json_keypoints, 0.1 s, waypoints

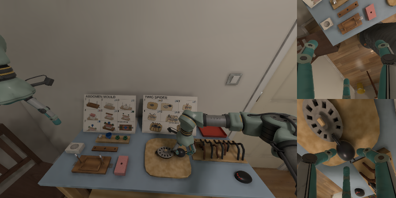R 480 -195 75, 0 -4 -100, 44 -90 3, 56, tips 0 -36 146, 32 18 147, -31 18 147. L 368 400 396, 0 0 -100, 0 -100 0, 142, tips 0 82 147, 71 -41 147, -71 -41 147. Base. Camera 117 3 630, 87 1 -50, 1 -100 0
{"right": {"points": [480.5, -190.0, 194.7, 463.7, -160.5, 73.5, 496.9, -228.6, 76.1], "thumb": [0.0, -35.9, 146.5], "index": [31.5, 18.0, 146.7], "middle": [-30.7, 17.9, 146.5]}, "left": {"points": [368.4, 400.3, 515.7, 368.2, 319.2, 395.7, 368.1, 481.3, 395.7], "thumb": [0.0, 82.0, 146.6], "index": [71.1, -41.0, 146.5], "middle": [-71.1, -41.0, 146.5]}, "base": [0.0, 0.0, 0.000]}

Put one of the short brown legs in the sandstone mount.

{"right": {"points": [483.7, -270.2, 227.4, 486.7, -247.8, 107.3, 495.7, -293.6, 108.0], "thumb": [0.0, -19.9, 146.4], "index": [17.3, 9.6, 146.8], "middle": [-16.9, 9.6, 146.5]}, "left": {"points": [368.2, 400.3, 515.7, 368.1, 319.3, 395.7, 368.0, 481.4, 395.8]}, "base": [0.3, 0.3, 0.000]}
